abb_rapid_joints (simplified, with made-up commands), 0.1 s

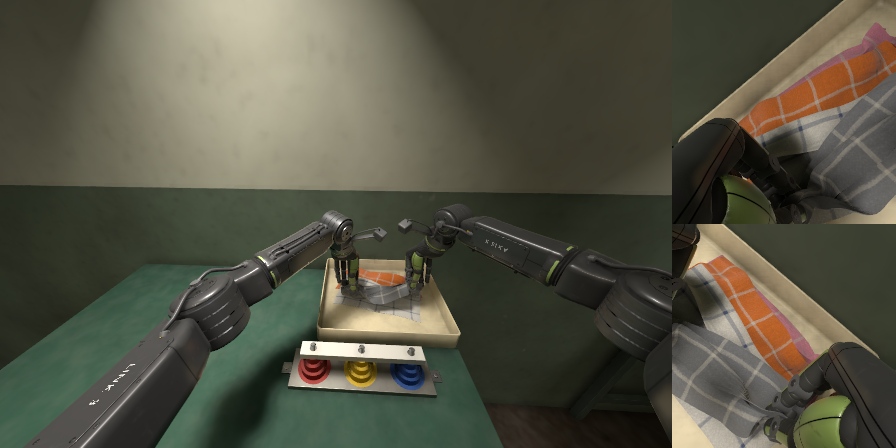R joints 96 33 -95 64 -86 70 -153, 617 -193 882, -32 10 -94, 94 14 -30, 0, tips 18 42 125, 22 54 127, 7 53 127, -12 47 122, -28 49 110. L joints 84 1 -73 45 67 -75 36, 632 -29 859, -28 -9 -96, -95 16 26, 0, tips 17 -33 124, 21 -48 125, 5 -46 125, -12 -47 122, -27 -49 109. Torso joints 308. Base. Camera 116 2 1308, 90 4 -44, 4 -100 0
T_ROB_R: MoveAbsJ [96.1,32.7,-95.3,63.9,-86.1,69.6,-153.5], v10, fine, tool0;
T_ROB_R: g_MoveTo 0.0;
T_ROB_R: Set_thumb [17.5,42.0,124.7];
T_ROB_R: Set_index [22.1,54.1,126.8];
T_ROB_R: Set_middle [7.3,53.2,126.7];
T_ROB_R: Set_ring [-12.5,46.9,121.7];
T_ROB_R: Set_little [-27.9,48.8,109.7];
T_ROB_L: MoveAbsJ [84.0,0.5,-72.6,44.8,66.7,-75.5,36.3], v10, fine, tool0;
T_ROB_L: g_MoveTo 0.0;
T_ROB_L: Set_thumb [16.9,-32.6,123.6];
T_ROB_L: Set_index [21.0,-47.9,124.8];
T_ROB_L: Set_middle [4.7,-45.9,124.7];
T_ROB_L: Set_ring [-12.4,-46.8,122.0];
T_ROB_L: Set_little [-27.2,-48.6,109.2];
Set_torso [308.2];
Set_base [0.0,0.0,0.0];

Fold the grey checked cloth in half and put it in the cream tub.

T_ROB_R: MoveAbsJ [96.0,32.7,-95.5,64.3,-85.8,70.5,-153.2], v40, fine, tool0;
T_ROB_R: Set_thumb [21.0,81.3,101.5];
T_ROB_R: Set_index [19.1,28.2,113.4];
T_ROB_R: Set_middle [4.9,39.2,119.1];
T_ROB_R: Set_ring [-12.5,47.2,121.7];
T_ROB_R: Set_little [-27.8,48.8,109.7];
T_ROB_L: MoveAbsJ [84.0,0.2,-72.3,44.1,67.3,-76.3,35.9], v30, fine, tool0;
T_ROB_L: Set_thumb [19.9,-70.2,104.5];
T_ROB_L: Set_index [17.9,-26.2,113.5];
T_ROB_L: Set_middle [5.2,-36.5,119.1];
T_ROB_L: Set_ring [-12.4,-47.7,122.0];
T_ROB_L: Set_little [-27.1,-49.4,109.2];
Set_base [0.0,-0.2,0.0];
